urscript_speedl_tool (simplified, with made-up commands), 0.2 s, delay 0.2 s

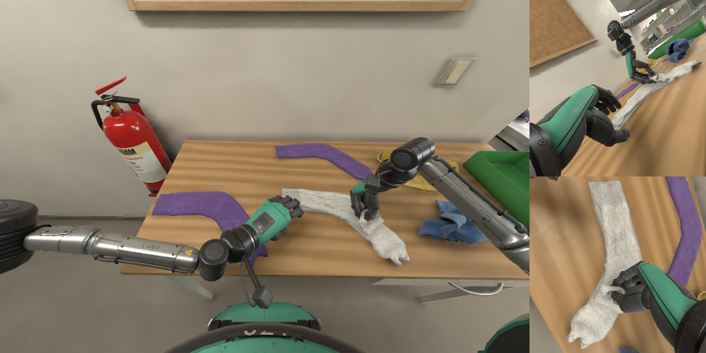R 296 461 249, 27 84 -47, -43 54 72, 0, tips 17 46 122, 25 59 126, 4 55 125, -12 52 122, -28 54 109. L 69 432 217, 46 79 39, -59 61 -53, 44, tips 15 -17 125, 21 -76 125, 4 -76 125, -13 -76 121, -28 -79 109. Base. Head 0 43. Camera 1316, 0 75 66, 100 0 0

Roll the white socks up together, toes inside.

right: speedl(in_tool([0.000, 0.000, 0.000, -0.07, -0.02, -0.04]), a=5)
right: rq_move(213)
right: set_thumb([0.001, -0.023, 0.001])
right: set_index([-0.006, 0.014, -0.001])
right: set_middle([0.000, 0.014, -0.002])
right: set_ring([0.000, 0.010, 0.000])
right: set_little([0.000, 0.019, 0.000])
left: speedl(in_tool([0.000, 0.000, 0.000, 0.00, 0.00, 0.00]), a=5)
left: rq_move(138)
left: set_thumb([0.000, 0.000, 0.000])
left: set_index([0.000, 0.000, 0.000])
left: set_middle([0.000, 0.000, 0.000])
left: set_ring([0.000, 0.000, 0.000])
left: set_little([0.000, 0.000, 0.000])
set_base([0.000, 0.000, 0.00])
set_head([0.00, 0.00])
